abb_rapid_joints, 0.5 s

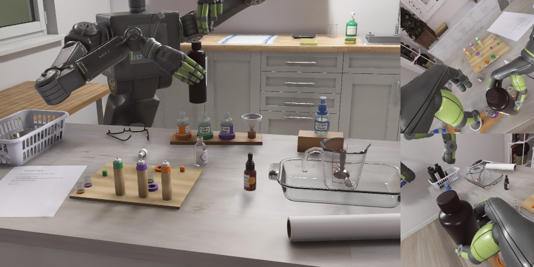R joints 62 40 -53 129 46 -66 103, 456 0 215, 7 80 -60, 100 -9 1, 48, tips 14 16 124, 21 79 125, 3 80 125, -13 77 122, -28 76 109. L joints 120 28 -86 87 106 -73 16, 486 23 350, 0 0 -100, -67 74 0, 46, tips 15 -17 125, 23 -77 126, 6 -77 125, -10 -40 66, -22 -39 59. Torso joints 420. Base. Camera 1732 -747 512, -81 48 -32, 52 86 -3
T_ROB_R: MoveAbsJ [61.7,39.7,-52.8,128.5,46.5,-66.5,102.7], vmax, fine, tool0;
T_ROB_R: g_MoveTo 48.4;
T_ROB_R: Set_thumb [14.2,15.8,124.0];
T_ROB_R: Set_index [20.6,78.5,125.4];
T_ROB_R: Set_middle [3.4,79.7,125.2];
T_ROB_R: Set_ring [-12.5,77.2,122.2];
T_ROB_R: Set_little [-27.7,76.1,109.3];
T_ROB_L: MoveAbsJ [120.4,28.1,-86.3,87.3,106.5,-72.8,16.4], vmax, fine, tool0;
T_ROB_L: g_MoveTo 45.8;
T_ROB_L: Set_thumb [15.0,-16.5,124.7];
T_ROB_L: Set_index [23.3,-77.2,125.8];
T_ROB_L: Set_middle [6.1,-77.5,125.5];
T_ROB_L: Set_ring [-9.6,-39.9,66.1];
T_ROB_L: Set_little [-21.6,-39.0,59.4];
Set_torso [420.3];
Set_base [0.0,0.0,0.0];

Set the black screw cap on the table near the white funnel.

T_ROB_R: MoveAbsJ [61.8,39.7,-52.7,128.6,46.6,-66.6,102.7], vmax, fine, tool0;
T_ROB_R: g_MoveTo 33.7;
T_ROB_R: Set_thumb [17.1,63.6,105.2];
T_ROB_R: Set_index [19.8,52.7,118.5];
T_ROB_R: Set_middle [4.4,64.5,121.2];
T_ROB_R: Set_ring [-11.3,68.8,121.2];
T_ROB_R: Set_little [-27.6,76.0,109.4];
T_ROB_L: MoveAbsJ [111.3,24.3,-76.8,78.0,118.6,-80.1,-19.8], vmax, fine, tool0;
T_ROB_L: g_MoveTo 45.5;
T_ROB_L: Set_thumb [15.0,-17.5,124.2];
T_ROB_L: Set_index [23.6,-77.1,125.9];
T_ROB_L: Set_middle [6.1,-77.5,125.4];
T_ROB_L: Set_ring [-9.6,-39.9,66.2];
T_ROB_L: Set_little [-21.5,-39.0,59.4];
Set_base [0.0,-0.3,0.0];
